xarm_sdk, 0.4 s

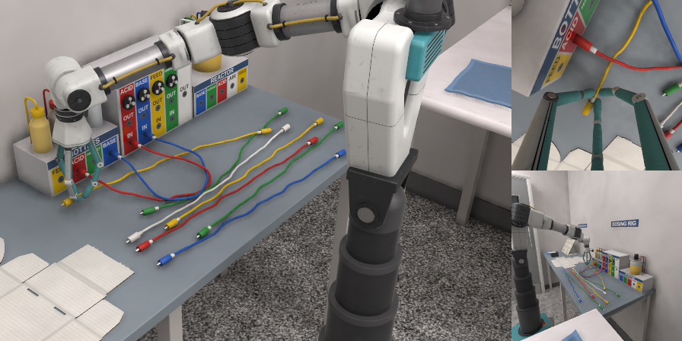R 674 57 819, 1 0 -100, -99 15 -1, 9, tips 0 -10 201, 8 5 201, -10 8 200. Base. Camera -275 1092 1795, 37 -75 -55, -89 -46 3
arm.set_servo_cartesian([674.0, 56.5, 819.3, -179.7, -0.1, -98.8])
arm.set_gripper_position(44)
arm.move_thumb(0.0, -9.7, 200.6)
arm.move_index(8.4, 5.5, 201.1)
arm.move_middle(-10.4, 8.0, 199.5)
base.move(0.0, 0.0, 0.0)

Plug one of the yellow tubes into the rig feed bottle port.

arm.set_servo_cartesian([674.3, 56.2, 822.5, -179.9, -0.2, -98.8])
arm.set_gripper_position(0)
arm.move_thumb(0.0, 1.2, 197.6)
arm.move_index(0.6, 0.6, 197.0)
arm.move_middle(-4.4, 3.2, 197.5)
base.move(0.1, 0.1, 0.0)
